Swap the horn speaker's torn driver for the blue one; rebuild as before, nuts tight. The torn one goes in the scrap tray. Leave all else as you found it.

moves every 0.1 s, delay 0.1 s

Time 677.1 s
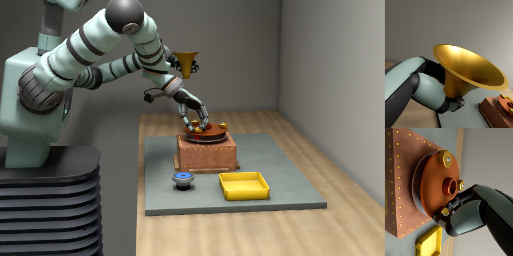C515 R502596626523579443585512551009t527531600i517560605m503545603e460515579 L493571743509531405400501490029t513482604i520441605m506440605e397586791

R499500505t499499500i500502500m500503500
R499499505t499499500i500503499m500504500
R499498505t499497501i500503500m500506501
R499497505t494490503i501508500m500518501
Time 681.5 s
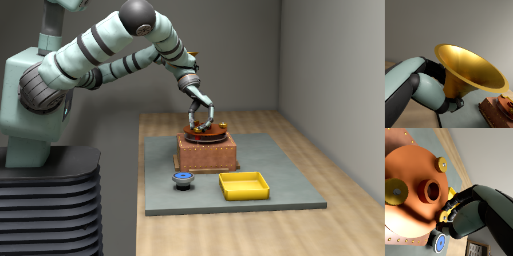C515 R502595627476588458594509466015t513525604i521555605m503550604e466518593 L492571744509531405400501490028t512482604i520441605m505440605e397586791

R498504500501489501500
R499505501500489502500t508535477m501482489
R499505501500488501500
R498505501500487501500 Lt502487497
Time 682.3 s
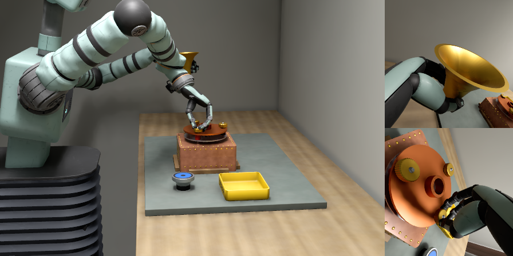C515 R502595627491588453600510498007t512532602i521557606m503547604e463517586 L493571743509531405400501490028t512482604i520441605m505440605e397586791

R498505502500488501500i494470487m500481487
R498505503500487501500
R498505503500487500500
R498505503500488500500t506537475i493469487m499481487
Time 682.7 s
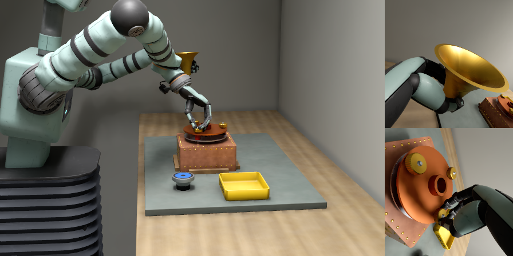C515 R502595626499588452599509514006t513532602i522557606m504545605e462516582 L493571743509531405400501490028t512482604i520441605m505440605e397586791

R498506503500487501500
R498506503500487501500
R498506503500487501500
R498506503500487500500
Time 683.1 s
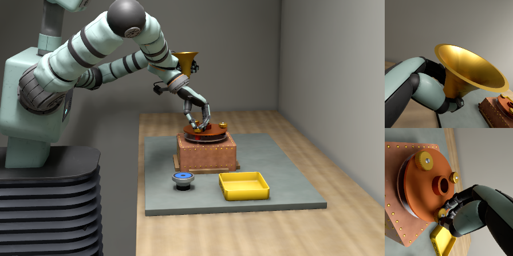C515 R502595626506588453595510530006t514533602i521558607m504545605e461517577 L493571743509531405400501490028t512482604i520441605m505440605e397586791

R497506503500487500500 Lt503486497
R497506503500487500500
R497506503499487501500
R497506503500488501500
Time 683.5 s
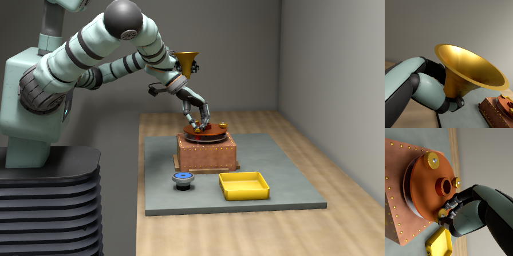C515 R503595626514588454588510546006t514532602i521557607m504545605e459517573 L493571743509531405400501490029t513482604i520441605m505441605e397586791

R497506503500492500500
hold
hold
R496504502t506536477i494471487m499483488
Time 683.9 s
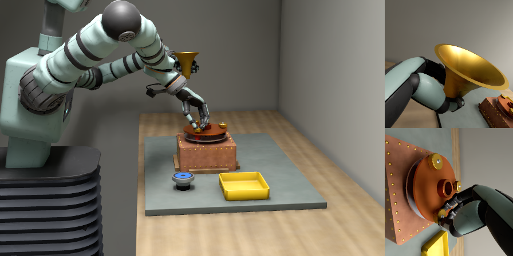C515 R503595627518587455585509552006t513532602i521556607m504544605e459518571 L493571743509531405400501490029t513482604i520441605m505441605e397586791

R496502502t505531483i495474490m500486491
R496501502t503525488i495478492m500490493
R496499502t502518493i496482494m500493495
R496498502500499501500t502511497i497486496m501497497
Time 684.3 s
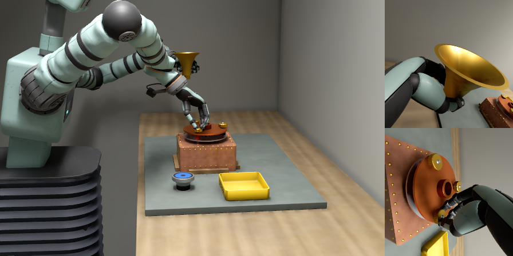C515 R503595627518587455585510552006t512532603i520556607m505545605e458518571 L493571744509531405400500490029t513482604i520441605m505441605e397586791

R496497502t501507498i499490497m500498498
Rt501503499i499497499m500499499
R496497502t501499500i499500500m500499500
R496497502t501498500i499501500m500500499
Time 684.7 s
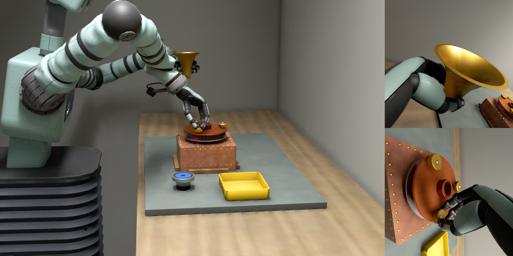C515 R503595627517588455585510552008t511532603i521558607m505547606e458517570 L493571744509531405400500490029t513482604i520441605m505441605e397586791

Rt501497500i499501500m500501499
Rt501496500i499501499m500501499
Rt501493500i499503499m500506499
Rt501486501i499507498m501514499 Lt501486497m500506499
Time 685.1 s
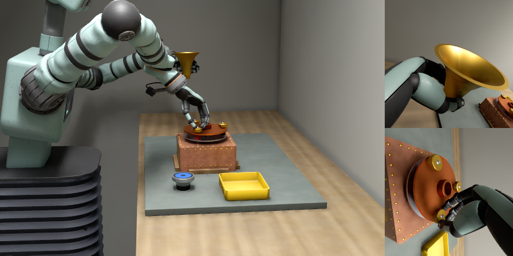C515 R502594627517588455585510552014t512528603i520561606m504550606e458517570 L493571744509531405400500490029t513482604i520441605m505441605e397586791

Rt501485501m501517498
Rt500491501i500501499m501512499
Ri500497500m500503500
Rt500500501m500498501
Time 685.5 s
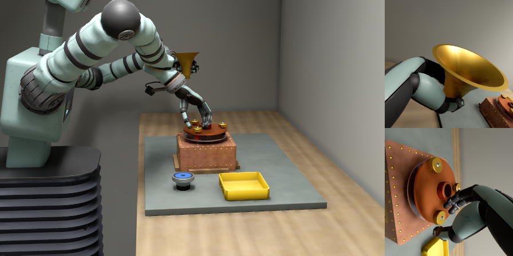C515 R502594628517588455585510552037t513516604i520564605m505565604e458517571 L493571744509531405400500490029t513482604i520441605m505440605e397586791

Rt500501500
Rt500501500
hold
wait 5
R499495499500508498500
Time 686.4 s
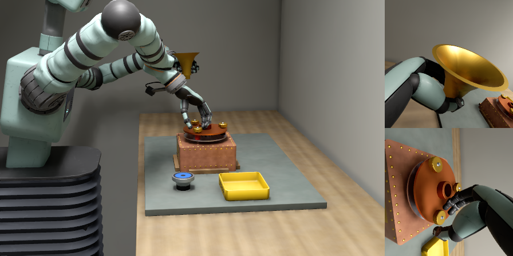C515 R502594627517588455585510552034t513516604i520562605m505562605e458517571 L493571744509531405400500490029t513482604i520441605m505440605e397586791

R500492499499518497500
R501494500497530495500
R501498501495539494500
R502499501494542494500
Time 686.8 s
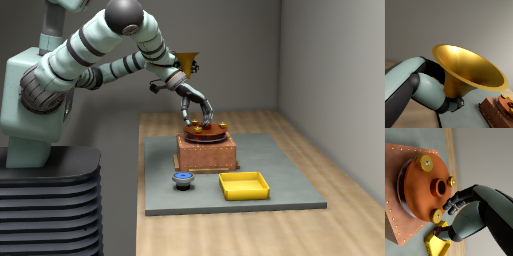C515 R502592627508586450596507528034t513516604i520562605m505562605e460515579 L493571744509531405400501490029t513482604i520441605m505440605e397586791

R502500501494540495500
R500499500496525496500
R498499498498509498500
hold
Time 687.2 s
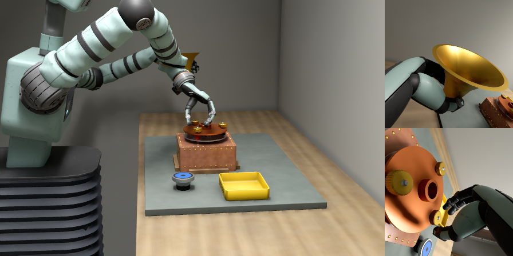C515 R502592628485582445596500474034t513516604i520562605m505562605e464514599 L493572744509531405400500490029t513482604i520441605m505440605e397586791

hold
hold
R500499500
R500501500
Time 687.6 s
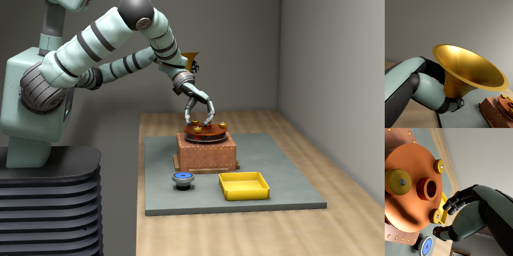C515 R502592628485582445596499473034t513516604i520562605m505562605e464514599 L493571744509531405400500490029t513482604i520441605m505440605e397586791

R499505499
R499508498
R499508499
R499505499t500504500i500495500m500495500
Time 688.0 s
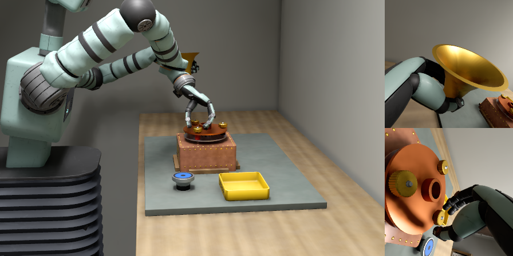C515 R502595628485582444596499473034t513516604i520562605m505562605e465516600 L493572744509531405400500490029t513482604i520441605m505440605e397586791

R499501499500499501500
R499501499t500504500m500495500
Rt500504500i501495500m500495500
R499501498500499500500t500504500i501495500m500495500
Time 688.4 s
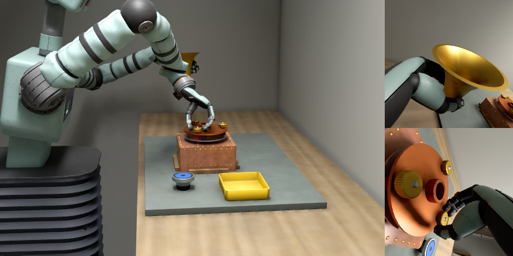C515 R503596628485582444597500474026t513520604i519560606m505557605e465516600 L493572744509531405400500490029t513482604i520441605m505440605e397586791

Rt500499500i501494500m500495500
R498501499501499501500i501493500m500501500
R498501499501498501500m500501500
Ri501491499
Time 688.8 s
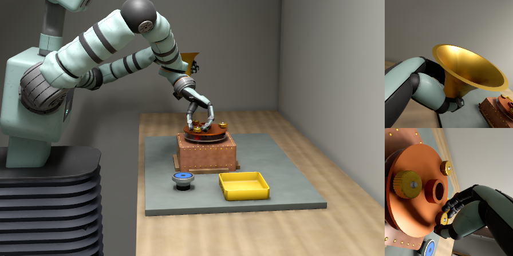C515 R503596628487582444597499475025t513519605i519558607m505555606e465516600 L493572744509531405400500490029t513482604i520441605m505440605e397586791

R497502499500499501500i501490499
Rt500501500i501489499
R497502499500499502500i501488498
Ri501486498
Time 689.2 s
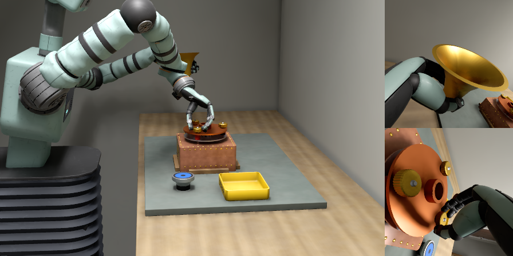C515 R503596628488582444597498477025t513519605i520557608m505555606e465516600 L493572744509531405400500490029t513482604i520441605m505440605e397586791

R497503499500498501500i500485498
R497503500500496501500m500499500
R496503500501492502500t501519495i498482494m500491497
R496503500501489502500t504536485i496476489m499483492 Li499507499m500507497
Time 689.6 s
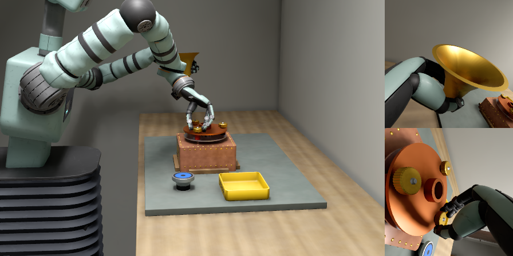C515 R503595628491582443598498481022t513519605i520553608m505555605e464515598 L493572744509531405400500490029t513482604i520441605m505440605e397586791

R496503499500489502500t506545474i494470483m499479488
R496503499500489502500m499482489
R497503499500488502500t506544474i494468484m500480489
R497503500500488502500
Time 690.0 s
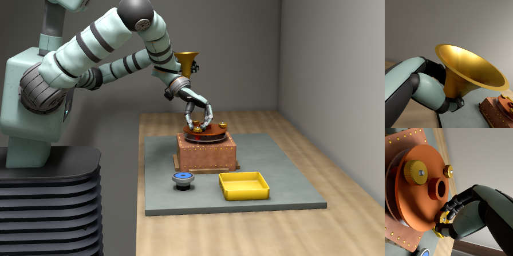C515 R503595628500582442600498497017t513523604i520553607m505551604e463514595 L493571744509531405400500490028t513482604i520441605m505441605e397586791

R496503500501489502500
R497503499501489502500
R497503499500488502500
R496503499500488502500
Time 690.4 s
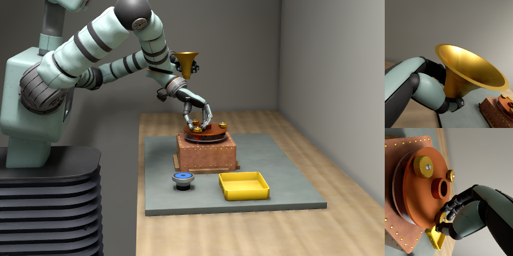C515 R503596628509582443599498514016t512523604i520553607m504550604e462513590 L493571744509531405400500490028t513482604i520441605m505441605e397586791

R496502499500488502500
R497503499500489502500
R497503499500489502500
R497503499500488502500
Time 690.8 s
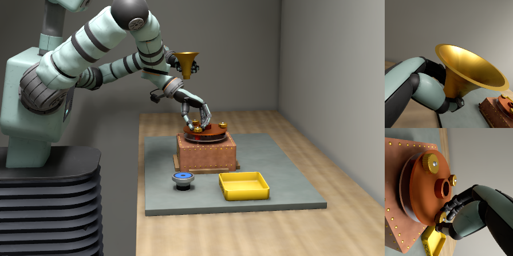C515 R503595628519582445595498530016t513523604i520553607m504550604e461513586 L493571744509531405400501490028t513482604i520441605m505441605e397586791

R497503499500488502500
R497503498500489502500
R497503498500489502500
R497503498499488502500
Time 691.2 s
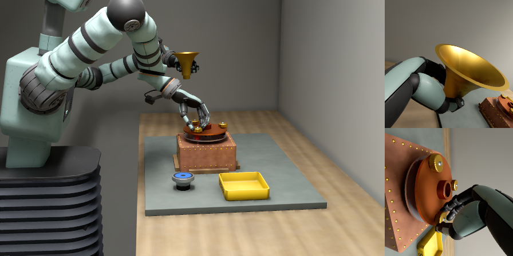C515 R502595628528582449589499546016t512523604i520553607m504550604e459514579 L493571744509531405400500490028t513482604i520441605m505441605e397586791

R497503498499488501500
R497503498500489501500
R497503498500489502500
R497503498499491502500
